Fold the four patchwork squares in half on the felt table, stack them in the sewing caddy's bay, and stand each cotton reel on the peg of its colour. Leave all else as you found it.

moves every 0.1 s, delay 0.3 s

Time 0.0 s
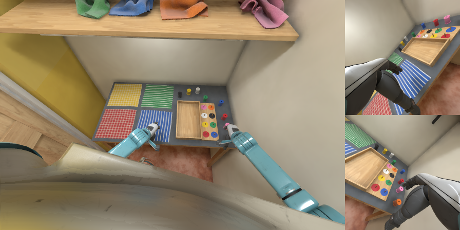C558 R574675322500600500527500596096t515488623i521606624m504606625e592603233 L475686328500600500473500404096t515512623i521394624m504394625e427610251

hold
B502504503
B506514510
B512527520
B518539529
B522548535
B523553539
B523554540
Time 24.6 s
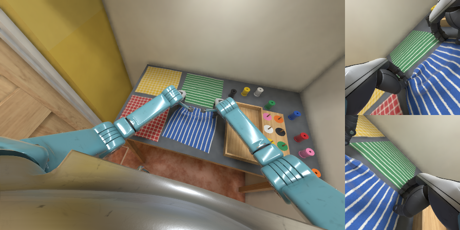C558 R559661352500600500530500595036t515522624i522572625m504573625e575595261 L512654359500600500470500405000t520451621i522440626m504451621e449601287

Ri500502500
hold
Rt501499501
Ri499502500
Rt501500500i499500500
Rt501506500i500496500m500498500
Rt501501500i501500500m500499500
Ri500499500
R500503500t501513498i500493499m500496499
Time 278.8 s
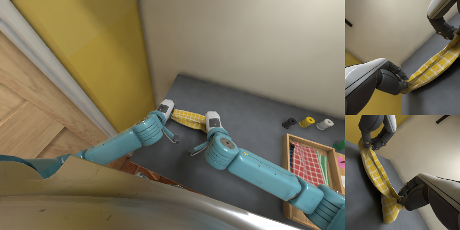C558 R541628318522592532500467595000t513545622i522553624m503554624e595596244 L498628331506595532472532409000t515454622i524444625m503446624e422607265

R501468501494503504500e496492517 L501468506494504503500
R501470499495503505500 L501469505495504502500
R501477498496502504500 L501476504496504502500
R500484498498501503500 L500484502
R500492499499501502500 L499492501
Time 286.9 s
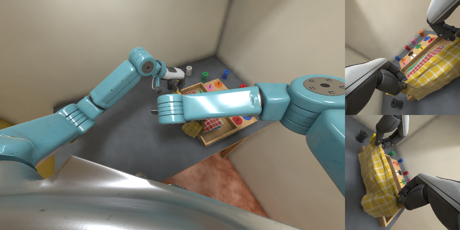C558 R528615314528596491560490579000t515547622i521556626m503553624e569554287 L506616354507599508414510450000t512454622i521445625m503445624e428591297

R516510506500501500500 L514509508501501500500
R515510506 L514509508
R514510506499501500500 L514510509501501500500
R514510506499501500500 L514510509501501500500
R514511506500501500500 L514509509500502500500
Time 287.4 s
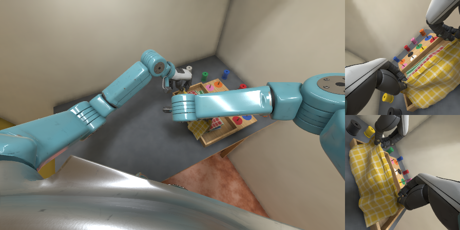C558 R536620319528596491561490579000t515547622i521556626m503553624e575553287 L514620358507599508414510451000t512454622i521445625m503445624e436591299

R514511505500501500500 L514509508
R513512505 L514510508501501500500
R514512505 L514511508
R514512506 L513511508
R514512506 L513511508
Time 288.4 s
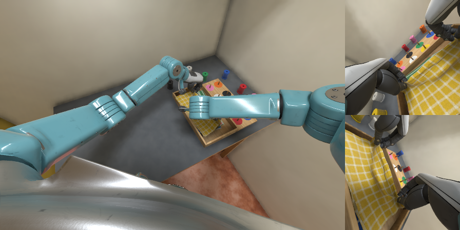C558 R550631325527596490563490577000t515547622i521556626m503553624e582557284 L528631365507599508412510453000t512454622i521445625m503445624e452587302

R511508503 L508507505
R508507503 L506505505
R506506502 L505504504
R505505501 L504503504
R504503500 L503502503
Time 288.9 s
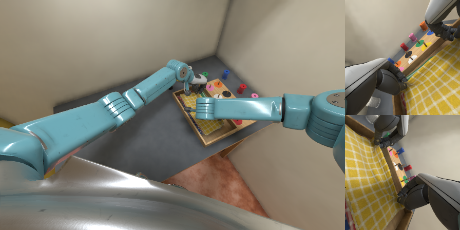C558 R555636328527596490562490577000t515547622i521556626m503553624e584559283 L534636368507599508412510453000t512454622i521445625m503445624e459585303

R503502500
hold
hold
hold
hold
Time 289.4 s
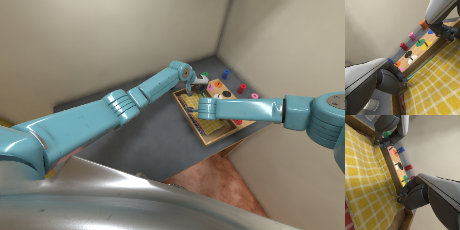C558 R557638329527596490562490577000t515547622i521556626m503553624e585559282 L536638369507599508412510453000t512454622i521445625m503445624e463583304

hold
Rt504522488i499479490m501492496 Lt506477488i499518492m501509496
R501501498t502507497i499489496m501498499 Lt504493497i500508497m501503499
R500501498t500493502i501499499m501503501 Lt503506502i501500500m501499501
Rt500490503i501500500m501504502 L498500501t504509503i501498501m501498501
R499500499500499501500t499486503i501502499m501507501 L498499500t503512503i500495501m501495501
R499499499501499501500t500491502i500502500m500503501 L498499499t502508501i500497500m500498500
R498497499501500501500t500493500i500505500m500505500 L498499498t500507500i500495500m500495500
R498497499501500501500t500499500i500501500m500501500 L498498498t500500499i500499500m500499500
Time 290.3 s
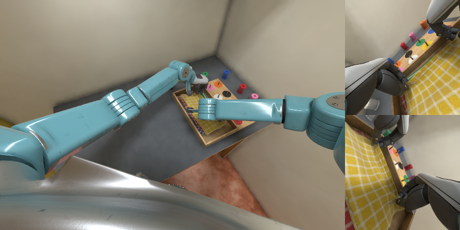C558 R557638329527596490562490578001t515540624i521557625m504556625e585560282 L535638369507599508412510453002t515460624i521444625m504444625e462583304

R498495499502500502500t500495500i500506500m500506500 L498496498t499504500i500495500m500494500
R497493498503500503500t500499500i500501500m500501500 L497493498t500501500i500499500m500498500
R497488497503499504500t500494500i500507500m500506500 L496488498t500507500i500493500m500493500
R496483497504498505500t500499500i500501500m500501500 L495483498500499500500t500501500i500499500m500499500
R497478497505496507500t500494500i500506500m500506500 L493477497500498500500t500506500i500494500m500494500
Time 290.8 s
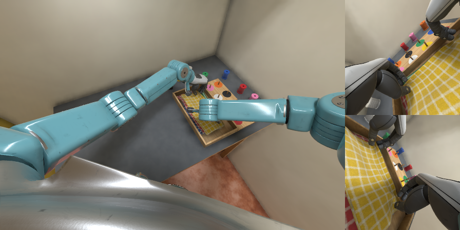C558 R556636328525597493562490578016t515531625i521562625m504562625e586559282 L534636369507599508412510453015t515468624i521438625m504438625e460584303

R499476497506494508500t500499500i500501500m500501500 L490473495499496500500t500501500i500499500m500499500
R502482493505493507500t500494500i500506500m500506500 L489475494499493500500t500507500i500493500m500494500
R505491489503493506500t501500500i500501500m500501500 L488480494498490500500t500501500i500499500m500499500
R509498483502494505500t501496500i500504500m500504500e524494486 L486485493497487500500t500506500i500494500m500495500
R512500479502494505500e525494484 L484488493497485501500t500501500i500499500m500499500e486505498
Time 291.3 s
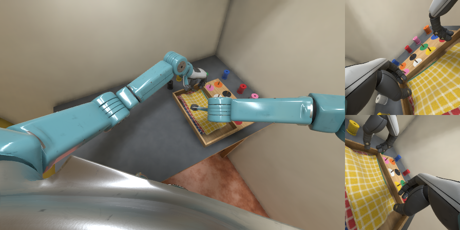C558 R554626327514599503558490581026t515526625i521567625m504567625e595554279 L531625367507599508414510449025t515473624i521433625m504433625e454586304

R513500475501494504500t500497500 L484490493497484501500t500505500i500496500m500496500e487504498
R513500474500494503500 L484491492497484501500t500501500i500499500m500499500e490504496
R513500474499494502500 L484492491497484501500t500504500i500496500m500496500
R514501475499494501500 L484493491498484501500t500501500i500499500m500499500
R516503476499493500500 L484494491498485501500t500504500i500497500m500496500
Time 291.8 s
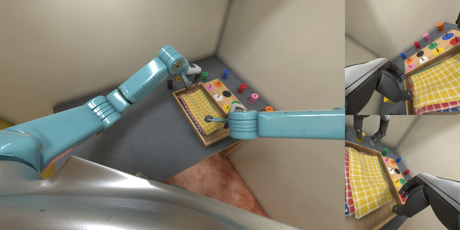C558 R559625317505600507549491587034t515522625i521571625m504571626e608551271 L523618363504600505430507429036t515478624i521428625m504428625e447588302

R518505476499493500500 L483493491498485502500t500501500i500499500m500499500
R519507476498493500500 L483494490497485502500t500504500i500497500m500497500
R520508475498493501500 L483495489498485501500t500501500i500499500m500499500
R519510475499494501500 L484497490498486501500t500503500i500497500m500497500
R517511475499495500500e517506465 L486498491499487501500t500501500i500499500m500499500
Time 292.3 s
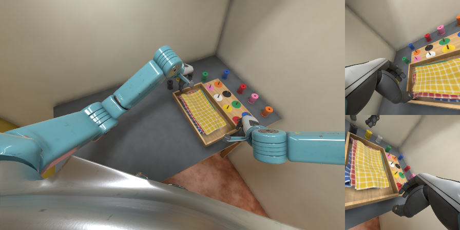C558 R567626304503600506538493592034t515522625i521571625m504571626e619550259 L514614358501600502452503412042t515481624i521425625m504424625e444592299

R515513475499497500500e513509467 L487499492499487501500t500502500i500498500m500498500
R513514475500498500500e511511466 L487499493499487500500
R511518475500498500500e507511471 L488499494500487500500t500502500
R510522474500498500500e505511473 L489501494500488501500
R509525475e503513474 L490501495500489501500
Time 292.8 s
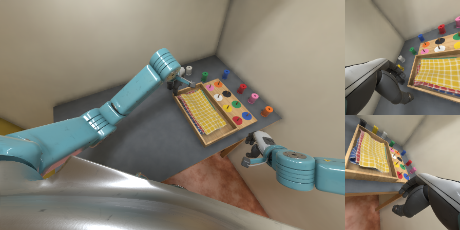C558 R576632291501600505530495595034t515522625i521571625m504571626e629551242 L506613353500600500476500403047t515484624i521422625m504422625e443595295

R508525475500499500500 L492500496500491500500i500499500
R506525476 L495500497500494500500
R505525477 L497500499500497500500
R504525478e498513485
R502524477
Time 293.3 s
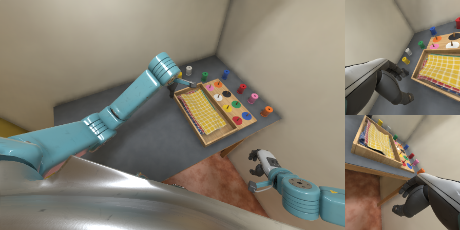C558 R581644278501600505527495596034t515522625i521571625m504571626e631557228 L501613351501600500495500400049t515485624i521421625m504421626e443597293

R500524476501500500500
R498524477 L500500500
R496524476501500500500
R494524476
R494523477501500499500
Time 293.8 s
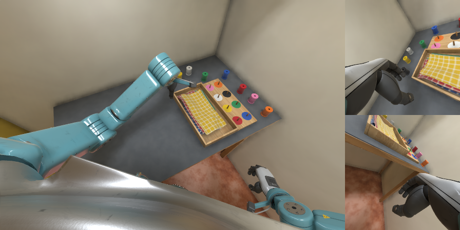C558 R582657266502600506527494596034t515522625i521571625m504571626e630564222 L500613350500600500497500400050t515486624i522421625m504421626e443597292

R493522479e491519493
R492520481501500500500
R492517483501500500500
R493515486502500500500
R494513488
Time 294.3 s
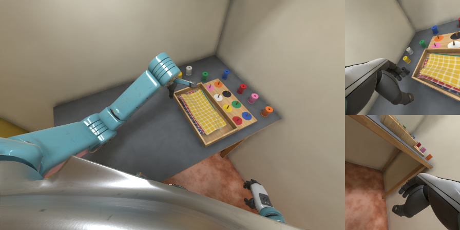C558 R579668254502600507527493596034t515522625i521571625m504571626e626573219 L500613350500600500497500400050t515486624i522421625m504421626e443597292

R495511491
R496508493500500499500
R497506495
R498504496
hold
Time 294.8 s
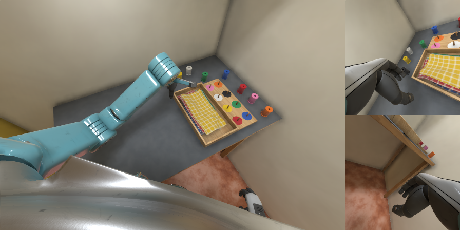C558 R576675248502600509527490596034t515522625i521571625m504571626e622580217 L500613350500600500497500400050t515486624i522421625m504421626e443597292

hold
L500500504
L500500509500499500500
L501501518500498500500
L501503525500498500500
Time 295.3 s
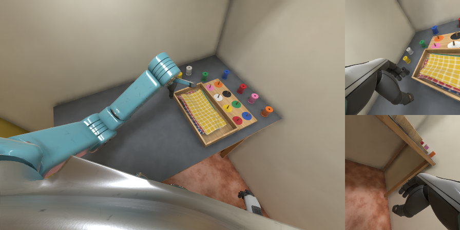C558 R575677247503600509527490596034t515522625i521571625m504571626e620582217 L500613350500600500496500400050t515486624i522421625m504421626e443597292

L500505529500498500500
L499506529500498500500
L499507529500498500500e501487515
L499509529500497500500e498484517
L497510528
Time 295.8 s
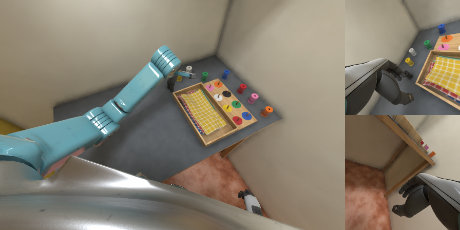C558 R575677247503600509527490596034t515522625i521571625m504571626e620581217 L500615362500600500500500400050t515486624i522421625m504421626e445594296

L498510526501498500500
L498513524501498500500
L497516524501497500500
L496518523
L497518520500498499500
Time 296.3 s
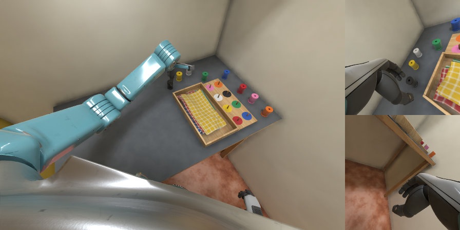C558 R575677247503600509527490596034t515522625i521571625m504571626e620581217 L500619376500600500504500400050t515486624i522421625m504421626e447587303

L498514514
L499509508501499500500
L500505504
hold
L500500500
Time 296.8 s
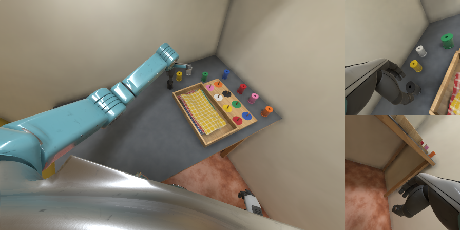C558 R575677247503600509527490596034t515522625i521571625m504571626e620581217 L498628386500600499507499400050t515486624i522421625m504421626e452584306

hold
hold
L500503500
L500506500
L500510500
L500512500
